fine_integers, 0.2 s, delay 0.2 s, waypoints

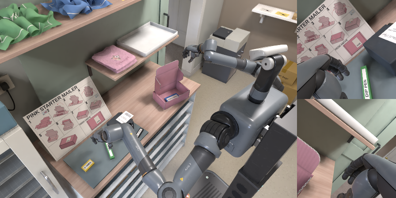R 630 -229 1096, 24 0 -97, 97 -6 24, 31, tips 17 23 124, 26 70 125, 6 70 125, -15 70 121. L 475 528 967, 0 1 -100, -98 -18 0, 60, tips 17 -8 124, 27 -85 125, 6 -85 125, -16 -85 121. Base. Camera -167 750 1933, 55 -44 -71, -62 -78 0
63042,-22948,109616,21528,20338,2598,3096,1671,2292,12397,2566,7035,12453,560,7041,12473,-1463,6972,12060,47526,52835,96676,-24074,20012,97,6013,1711,-845,12355,2703,-8501,12485,560,-8515,12457,-1599,-8495,12121,0,0,0

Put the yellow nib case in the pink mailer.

62968,-22967,109563,21499,20349,2595,3099,1678,2337,12395,2545,7135,12561,560,7023,12467,-1471,6963,12057,47335,57996,94876,-24271,19635,167,6011,1726,-787,12393,2700,-8520,12488,560,-8537,12467,-1574,-8515,12121,-50,0,1
